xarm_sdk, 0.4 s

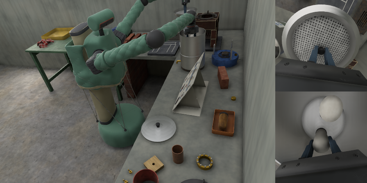R 761 179 268, 0 1 -100, 94 34 0, 47. L 686 520 413, 0 0 -100, 0 100 0, 21. Camera 883 -1464 1002, -31 75 -58, 95 27 -17
right.set_servo_cartesian([761.0, 178.6, 267.6, 180.0, -0.5, 109.8])
right.set_gripper_position(361)
left.set_servo_cartesian([686.2, 520.3, 412.8, 179.8, -0.1, 180.0])
left.set_gripper_position(162)

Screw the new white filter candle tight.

right.set_servo_cartesian([760.2, 175.6, 266.8, 180.0, -0.1, 56.4])
right.set_gripper_position(285)
left.set_servo_cartesian([686.1, 519.9, 413.6, 179.8, -0.1, 180.0])
left.set_gripper_position(0)
